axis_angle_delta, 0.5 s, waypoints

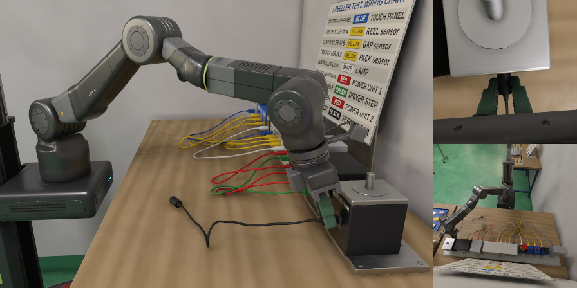R 694 -467 918, 33 1 -94, 0 -100 -1, 17. Base. Camera 456 -1025 1242, 6 95 -30, 100 -6 -1

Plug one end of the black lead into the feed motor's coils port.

position: 0.6 -0.1 0.1; rotation: -0.37 -0.92 -0.15 1.0; gripper: 0.0
